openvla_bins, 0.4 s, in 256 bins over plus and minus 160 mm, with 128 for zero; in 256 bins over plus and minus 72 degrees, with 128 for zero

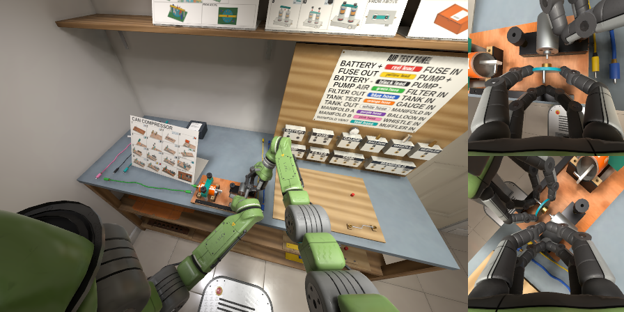R 81 153 779, -44 76 47, -50 -64 58, 0, tips 18 -6 146, 18 7 146, -18 6 145, -18 -7 146. L 23 221 773, -10 16 98, 94 35 4, 39, tips 18 28 146, 18 -27 146, -18 -5 145, -18 5 145. Base. Camera 772, 0 -67 -74

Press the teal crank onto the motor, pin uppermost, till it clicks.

128 131 132 128 128 128 0 128 128 128 128 128 128 128 128 128 128 128 128 128 128 128 128 128 128 49 128 128 128 128 128 128 128 128 128 128 128 128 128 128 128
